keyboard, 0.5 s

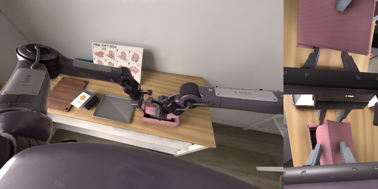R 78 550 284, -28 88 39, 22 -34 92, 42. L 8 614 328, 31 95 -6, -18 0 -98, 49. Base. Head 12 55. Camera 1556, 0 82 57, 100 0 0

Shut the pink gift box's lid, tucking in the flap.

R> z3 L> w1
